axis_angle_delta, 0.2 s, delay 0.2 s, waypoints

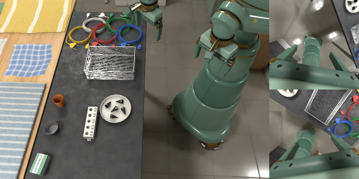R 358 -271 1092, 0 0 -100, 0 -100 0, 110. L 347 36 1134, 0 0 -100, 0 -100 0, 110. Camera 857 235 1774, -33 -41 -85, -74 67 -4

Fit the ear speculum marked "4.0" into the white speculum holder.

right position: 0.0 0.0 0.0
left position: 0.0 0.1 -0.7
